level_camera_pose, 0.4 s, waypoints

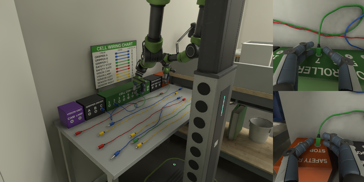R 263 539 1538, -3 100 1, -57 -1 -82, 23, tips 0 -21 145, 12 19 147, -12 18 146. L 11 541 1279, 5 99 9, -76 10 -64, 24, tips 0 21 145, 12 -20 147, -12 -19 146. Base. Camera 1397, -1 38 93, 100 2 0
R566635635497600501443499418023t500500500i500500500m500500500 L503635570505599509424510436024t500500500i500500500m500500500 B500500500

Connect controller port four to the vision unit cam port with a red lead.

R569630622496600501427498432023t500501501i500501500m500501500 L500630551503599511441511420023
